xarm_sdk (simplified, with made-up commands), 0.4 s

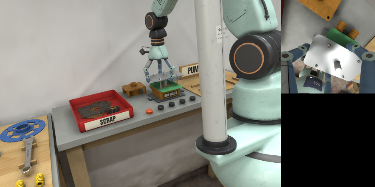R 421 70 95, -1 0 -100, -2 -100 0, 100, tips 0 -58 147, 50 29 146, -51 29 146. Base. Camera -411 515 408, 86 -35 -38, -41 -91 -9
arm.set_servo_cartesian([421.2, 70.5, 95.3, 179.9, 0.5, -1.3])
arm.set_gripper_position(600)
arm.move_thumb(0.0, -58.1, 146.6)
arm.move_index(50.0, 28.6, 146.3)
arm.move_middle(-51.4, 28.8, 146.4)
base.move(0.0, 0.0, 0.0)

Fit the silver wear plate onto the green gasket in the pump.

arm.set_servo_cartesian([421.0, 69.9, 68.1, 179.7, 0.5, -1.3])
arm.set_gripper_position(501)
arm.move_thumb(0.0, -54.7, 146.6)
arm.move_index(39.2, 25.3, 146.3)
arm.move_middle(-40.0, 26.0, 147.0)
base.move(-0.1, -0.1, 0.0)
